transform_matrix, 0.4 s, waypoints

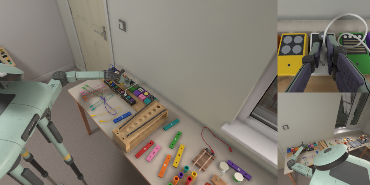R 806 -468 78, 53 -54 -66, -71 -70 0, 11. Base. Camera -392 -653 1108, 71 5 -70, 7 -100 -1
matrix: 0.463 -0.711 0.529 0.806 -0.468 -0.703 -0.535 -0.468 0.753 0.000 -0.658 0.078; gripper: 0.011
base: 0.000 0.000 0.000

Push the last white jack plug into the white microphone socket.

matrix: 0.493 -0.712 0.500 0.794 -0.502 -0.702 -0.505 -0.456 0.710 -0.002 -0.704 0.079; gripper: 0.007
